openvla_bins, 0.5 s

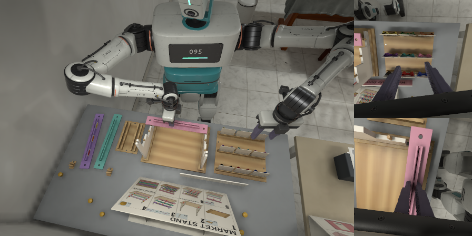R -25 22 923, 1 47 88, 18 -87 46, 13. L 344 72 736, 2 47 88, 100 0 -3, 60. Base. Camera 1730, -2 -47 -88

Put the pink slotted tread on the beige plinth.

129 133 137 128 128 128 1 128 128 128 128 128 128 120 128 128 128
